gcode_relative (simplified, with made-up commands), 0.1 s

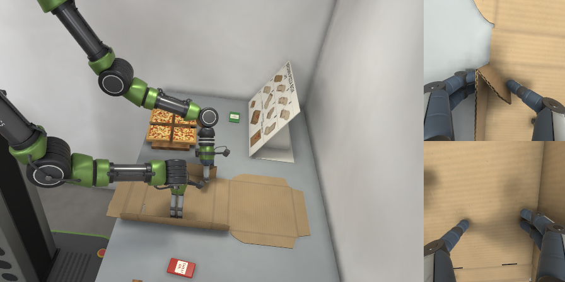R 523 9 839, 5 -1 -100, -1 -100 1, 89, tips 0 -54 146, 12 52 147, -12 53 146. L 615 161 840, 13 -2 -99, -1 -100 2, 41, tips 0 28 138, 12 -30 139, -12 -30 140. Base. Camera 599 -809 1828, 1 77 -64, 99 6 9

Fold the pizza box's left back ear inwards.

T1 G91 G1 X0.1 Y-0.3 Z0.0 A0.0 B0.0 C0.0 S74.1
T2 G91 G1 X-0.9 Y0.6 Z-0.5 A0.0 B0.0 C0.0 S42.0
T2 M100 (thumb) 0.0 1.8 0.7
T2 M100 (index) 0.0 -1.7 -0.3
T2 M100 (middle) 0.0 -2.0 -0.3
